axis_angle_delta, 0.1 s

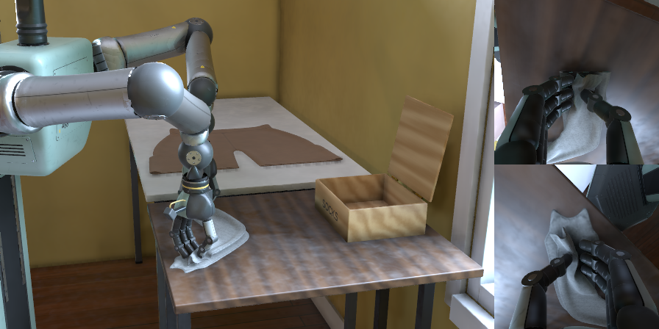R 417 -36 24, -3 1 -100, -91 41 3, 11, tips 0 -16 145, 23 13 147, 0 13 146, -23 13 146. L 374 223 24, -2 -2 -100, 83 56 -3, 11, tips 0 15 145, 23 -13 147, 0 -14 146, -23 -13 147. Base. Camera 723 -1385 677, -13 94 -31, 99 14 0

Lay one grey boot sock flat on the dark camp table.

right position: -0.1 0.0 0.8; gripper: 2.0; thumb: 0.0 -0.7 0.0; index: 0.0 0.5 0.0; middle: 0.0 0.5 0.0; ring: 0.0 0.5 0.0
left position: -0.2 -0.1 0.8; gripper: 2.0; thumb: 0.0 0.8 0.0; index: 0.0 -0.6 0.0; middle: 0.0 -0.5 0.0; ring: 0.0 -0.6 0.0
base: 0.0 0.0 0.0
